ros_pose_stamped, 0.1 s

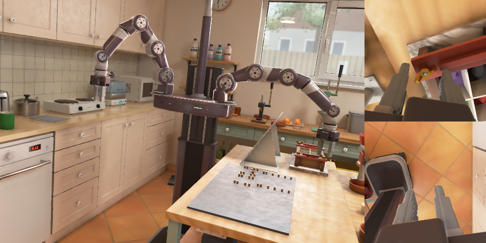R 320 -433 262, 0 0 -100, 0 -100 0, 27. L 11 728 115, 0 1 -100, -49 -87 -1, 44. Base. Camera 1740 576 486, -92 -34 -18, -36 93 10
right_pose: {position: {x: 0.3202, y: -0.4330, z: 0.2621}, orientation: {x: -1.000, y: 0.002, z: -0.001, w: 0.002}}
right_gripper: {position: 0.0268}
left_pose: {position: {x: 0.0114, y: 0.7282, z: 0.1146}, orientation: {x: -0.967, y: 0.255, z: -0.001, w: 0.003}}
left_gripper: {position: 0.0443}
base: {forward: 0.0000, left: 0.0000, turn_left: 0.000}

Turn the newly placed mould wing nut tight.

right_pose: {position: {x: 0.3203, y: -0.4331, z: 0.2620}, orientation: {x: -1.000, y: 0.002, z: -0.001, w: 0.002}}
left_pose: {position: {x: 0.0115, y: 0.7278, z: 0.1145}, orientation: {x: -1.000, y: 0.005, z: -0.004, w: 0.001}}
base: {forward: -0.0001, left: 0.0000, turn_left: 0.000}
